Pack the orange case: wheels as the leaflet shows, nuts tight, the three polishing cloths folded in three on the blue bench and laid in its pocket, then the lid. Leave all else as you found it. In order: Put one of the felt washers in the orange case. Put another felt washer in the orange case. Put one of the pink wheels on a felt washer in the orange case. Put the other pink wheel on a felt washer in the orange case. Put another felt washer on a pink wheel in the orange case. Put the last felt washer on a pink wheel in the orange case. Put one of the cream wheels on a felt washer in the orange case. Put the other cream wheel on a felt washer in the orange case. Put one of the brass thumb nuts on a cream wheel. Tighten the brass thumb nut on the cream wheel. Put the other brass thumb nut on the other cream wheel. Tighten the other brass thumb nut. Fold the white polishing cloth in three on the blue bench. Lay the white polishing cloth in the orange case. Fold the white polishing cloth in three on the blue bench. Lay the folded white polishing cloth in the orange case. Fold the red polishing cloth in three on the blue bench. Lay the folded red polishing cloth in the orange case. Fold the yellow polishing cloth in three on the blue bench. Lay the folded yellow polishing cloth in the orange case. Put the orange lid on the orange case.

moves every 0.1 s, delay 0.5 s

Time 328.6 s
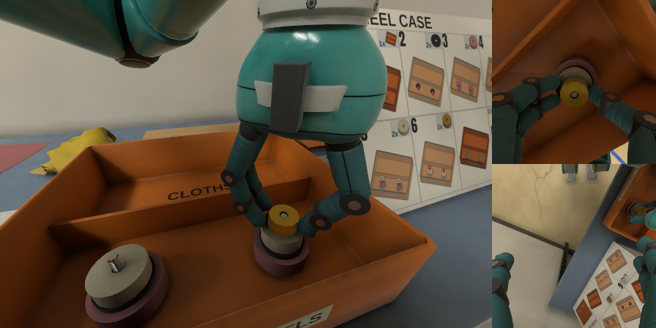C530 R545466244499600499430500572126t500425646i512574647m488574647e595435196 L507533280501600504592501461030t500524646i512477647m488477647e457492331 E545530

hold
Lt500494500i500506500m500506500
hold
Lt500494500i500506500m500506500
Lt500500499i500506500m500506500
Lt500497499i500502499m500502499
Lt500493497i500504498m500504498
Lt500490497i500506498m500505498
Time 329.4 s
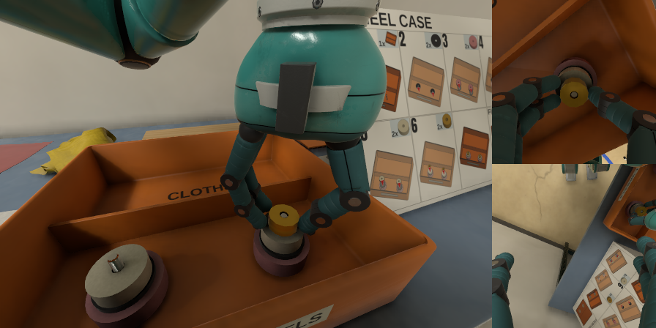C530 R545466244499600499430500572126t500425646i512574647m488574647e595435196 L507533280501600504593501462024t500522646i512480647m488481647e457492331 E545530

Li500506498
hold
hold
hold
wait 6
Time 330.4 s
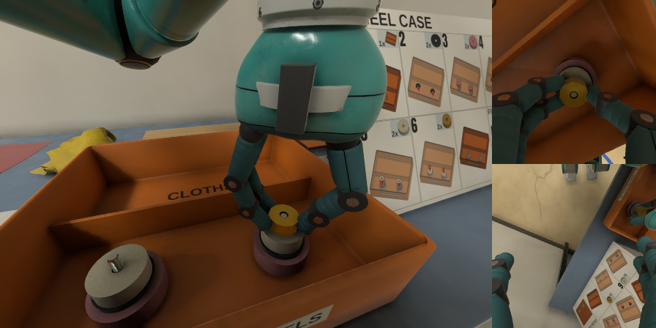C530 R545466244499600499430500572126t500425646i512574647m488574647e595435196 L507533280501600504593501462021t500521646i512482647m488483647e457492331 E545530

L500500501500505500500
L500500500500520501500
L500500500501533501500
L500500500501538502500
L499500500500539502500
L500500500500539502500
L500500500500540502500
L500499500500540502500
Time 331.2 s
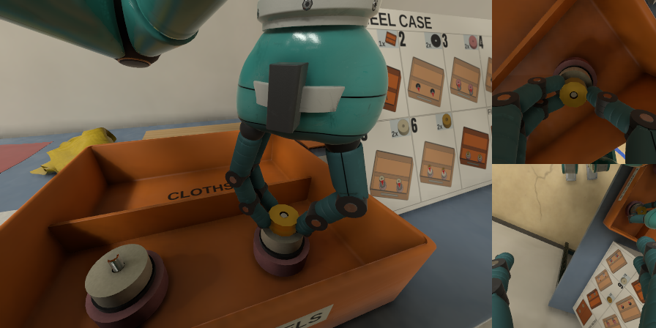C530 R545466244499600499430500572126t500425646i512574647m488574647e595435196 L507534280501600504579502439021t500521646i512482647m488483647e457490331 E545530

L499499500501539501500
L500500500500490499500
hold
hold
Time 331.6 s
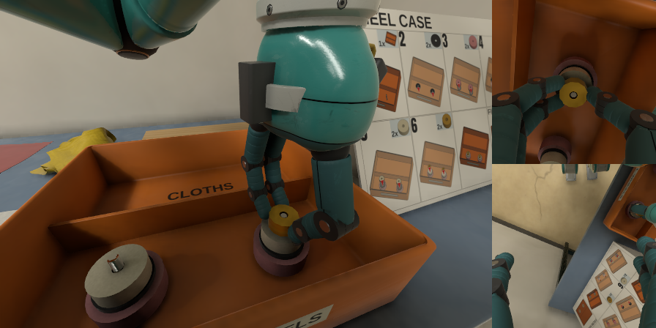C530 R545466244499600499430500572126t500425646i512574647m488574647e595435196 L507534280501600504538503408020t500520646i512482647m488483647e456488332 E545530

hold
hold
Lt500495499i500504499m500504499
Lt500499500i500501500m500501500
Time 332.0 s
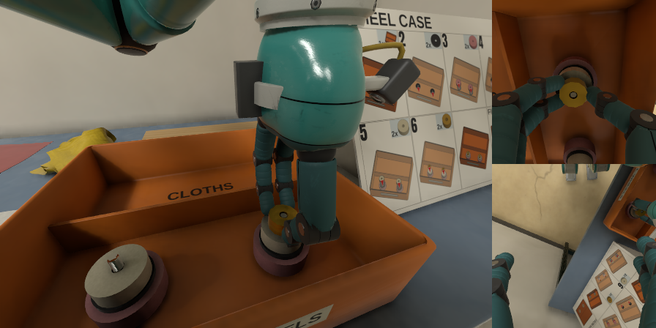C530 R545466244499600499430500572126t500425646i512574647m488574647e595435196 L507534280502600503524503403021t500520646i512482647m488483647e456487332 E545530

Lt500501500i500499500m500499500
Lt500502500i500497500m500497500
Lt500504500i500496500m500496500
hold
Lt500502500i500497500m500496500
Lt500500499
Li500500499m500499499
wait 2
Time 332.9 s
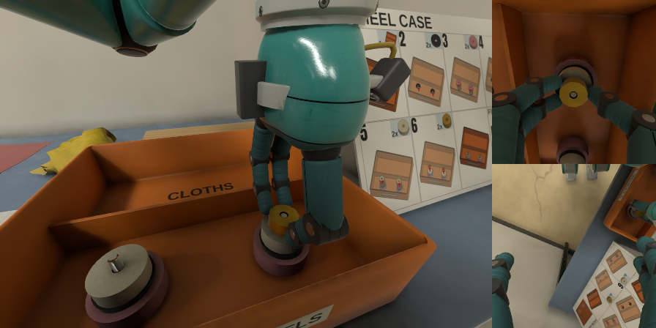C530 R545466244499600499430500572126t500425646i512574647m488574647e595435196 L507533280502600503525503403028t500524646i512478647m488479647e456487332 E545530

hold
L500500500500496500500
L500500500500485499500
L500500500500474499500
L500500500499470499500
L500500500499469498500
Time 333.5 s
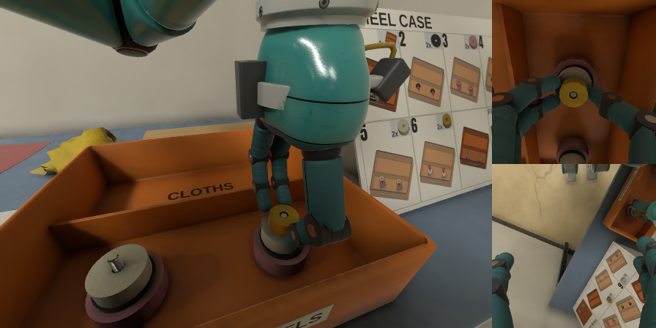C530 R545466244499600499430500572126t500425646i512574647m488574647e595435196 L507533280502600503525503403030t500524645i512478646m488478646e456487332 E545530

L500500500500470498500
L500500500500474499500
L500500500500485500500
hold
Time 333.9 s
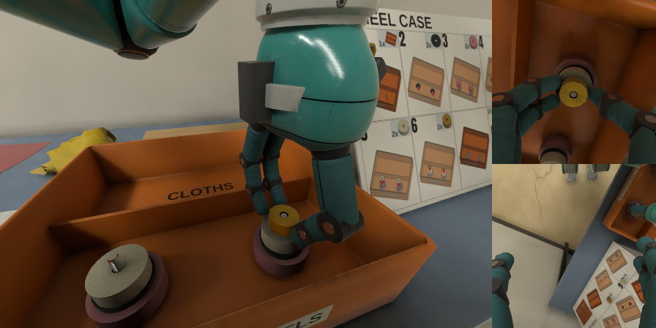C530 R545466244499600499430500572126t500425646i512574647m488574647e595435196 L507533280501600503555502416030t500524645i512478646m488478646e456489332 E545530

hold
hold
hold
hold
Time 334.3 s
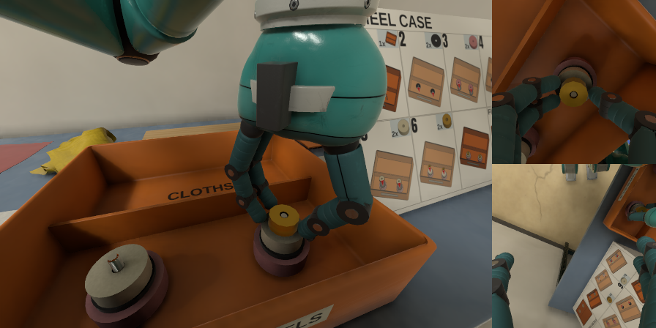C530 R545466244499600499430500572126t500425646i512574647m488574647e595435196 L507533280502600504580501440030t500524645i512478646m488478646e456490331 E545530

hold
Lt500496500i500504500m500504500
hold
Lt500496500i500504500m500504500
Lt500501500i500504500m500504500
Li500499500m500504500
Lm500505500
Lt500498500i500502500m500501500
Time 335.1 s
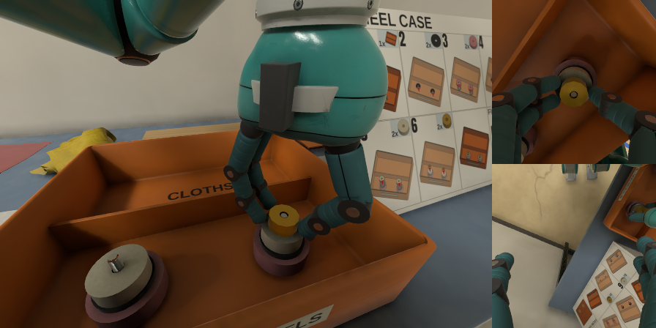C530 R545466244499600499430500572126t500425646i512574647m488574647e595435196 L507533280501600504581501441027t500523645i512479646m488479646e457490331 E545530

Lt500494499i500505499m500502499
Lt500496499i500503499m500501499
Lt500496499i500503499m500502499
Li500503499m500503499
Lt500496499i500504499
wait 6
L500500500500501500500
L500500500500505500500
L500500500500509500500
L500500500500511500500
L500500500500511501500
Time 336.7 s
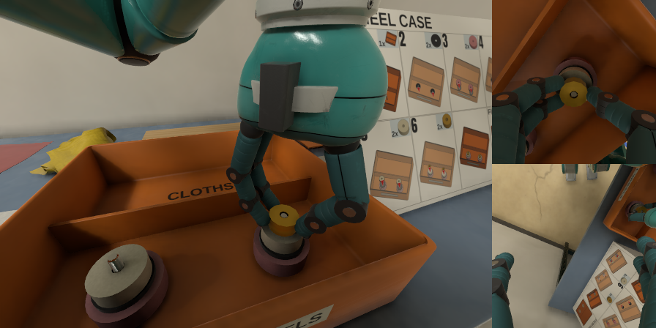C530 R545466244499600499430500572126t500425646i512574647m488574647e595435196 L507533280501600504581501441022t500521645i512482646m488483647e457490331 E545530

L500500500500510501500
L500500500500510500500
L499500500500511500500
L500500500500511501500
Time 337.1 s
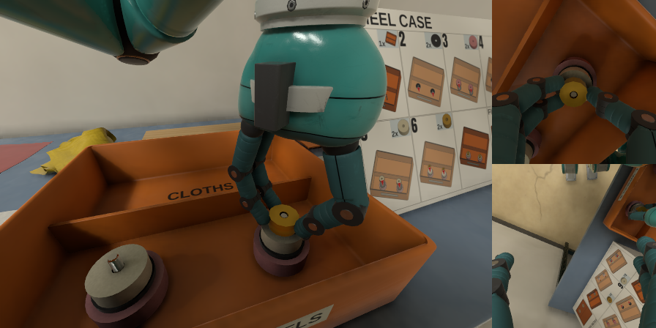C530 R545466244499600499430500572126t500425646i512574647m488574647e595435196 L507533280502600504574501432021t500521645i512482646m488483646e456490331 E545530

L500500500500511501500
L500500500500510500500
L500500500500510500500
L500500500501511501500
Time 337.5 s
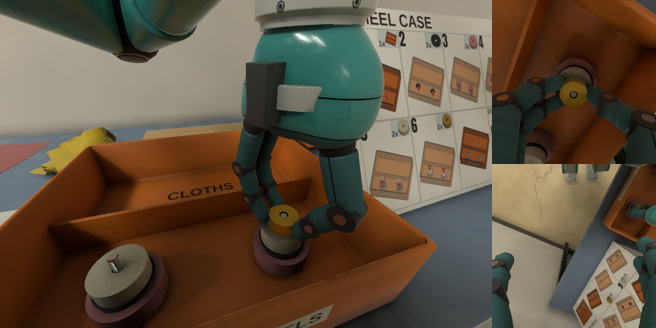C530 R545466244499600499430500572126t500425646i512574647m488574647e595435196 L507533280502600504562502421021t500521645i512482646m488483646e456489332 E545530

L500500500501511501500
L500500500500510500500
L499500500500510500500
L500500500500511501500
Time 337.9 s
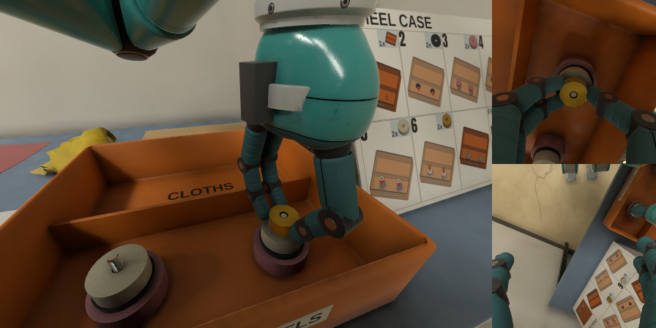C530 R545466244499600499430500572126t500425646i512574647m488574647e595435196 L507533280502600503550502414021t500521645i512482646m488483646e456489332 E545530

L500500500500511501500
L500500500500511500500
L500500500500511500500
L500500500500510501500
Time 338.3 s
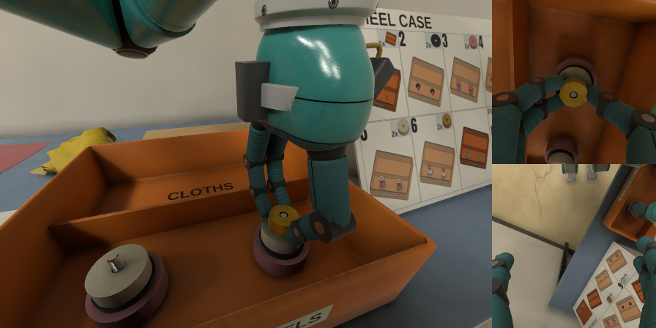C530 R545466244499600499430500572126t500425646i512574647m488574647e595435196 L507533280502600504534503406021t500521645i512482646m488483646e456488332 E545530

L500500500500510501500
L500500500500511500500
L500500500500511500500
L500500500500509501500
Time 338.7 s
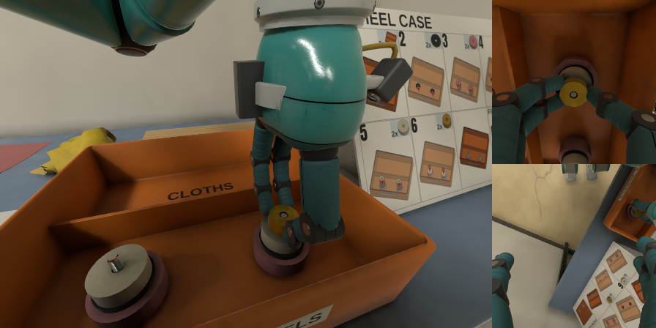C530 R545466244499600499430500572126t500425646i512574647m488574647e595435196 L507533280502600503519503402021t500521645i512482646m488483646e456487332 E545530

L500500500500505501500
hold
hold
L500500500501504500500
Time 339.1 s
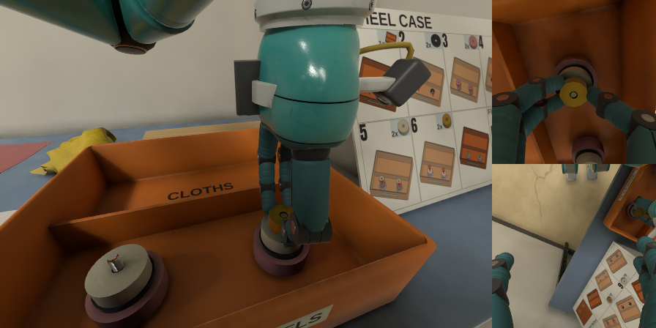C530 R545466244499600499430500572126t500425646i512574647m488574647e595435196 L507533280502600503501503400021t500521645i512482646m488483646e456486332 E545530

L500500500501517500500
L500500500500529501500
L500500501500533502500
L500500501500534502500
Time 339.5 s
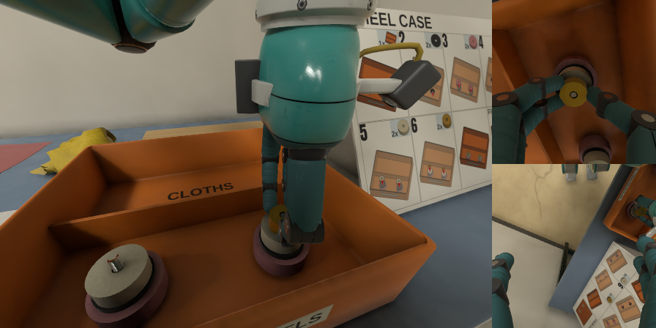C530 R545466244499600499430500572126t500425646i512574647m488574647e595435196 L507533280501600503497503400021t500521645i512482646m488483646e456486332 E545530

L500500500501534501500
L500500500501534501500
L500500500500533501500
L500500500500533502500
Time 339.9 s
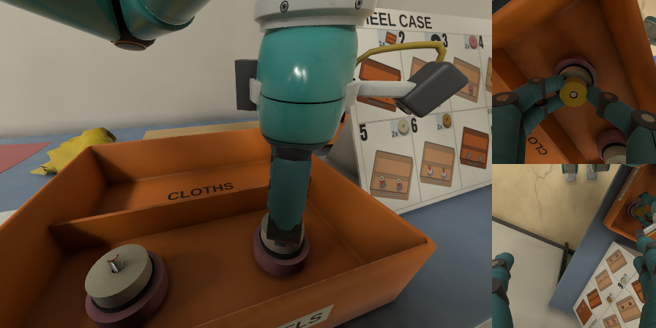C530 R545466244499600499430500572126t500425646i512574647m488574647e595435196 L507534280501600503461503408021t500521645i512482646m488483647e456485333 E545530

L500500500501534502500
L500500500500534501500t500495499m500503499
L500500500500534501500i500504499
L501500499500532502500t500494498i500505499m500503499
